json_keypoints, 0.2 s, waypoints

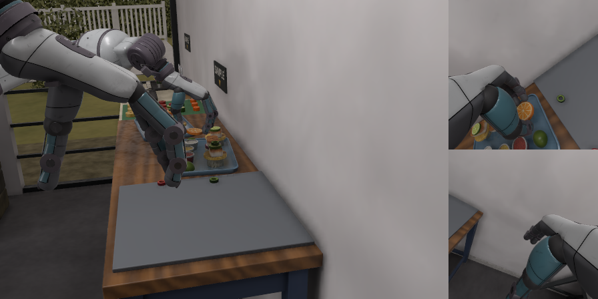R 582 -329 311, 1 0 -100, 100 0 1, 119, tips 21 -14 152, 30 130 154, 6 130 155. L 688 407 146, 1 1 -100, -100 -2 -1, 44, tips 21 -26 153, 33 -90 155, 9 -91 154. Camera 679 -805 496, 7 94 -33, 100 -9 -3
{"right": {"points": [580.3, -329.1, 431.4, 512.5, -328.8, 310.5, 651.5, -328.5, 312.4], "thumb": [21.3, -13.6, 151.9], "index": [29.9, 129.6, 153.6], "middle": [5.8, 130.3, 154.5]}, "left": {"points": [686.4, 406.3, 266.4, 656.3, 406.5, 145.9, 720.1, 407.8, 146.9], "thumb": [21.4, -26.0, 153.2], "index": [33.3, -89.8, 154.8], "middle": [9.1, -90.6, 154.2]}}

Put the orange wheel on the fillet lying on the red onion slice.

{"right": {"points": [580.4, -329.1, 431.5, 512.5, -328.9, 310.7, 651.4, -328.7, 312.5], "thumb": [21.2, -13.5, 151.9], "index": [30.0, 129.5, 153.6], "middle": [5.7, 130.2, 154.5]}, "left": {"points": [708.4, 464.2, 266.0, 678.3, 465.0, 145.9, 740.0, 465.7, 146.2], "thumb": [21.4, -27.8, 152.9], "index": [33.2, -89.1, 154.7], "middle": [9.1, -90.5, 153.7]}}
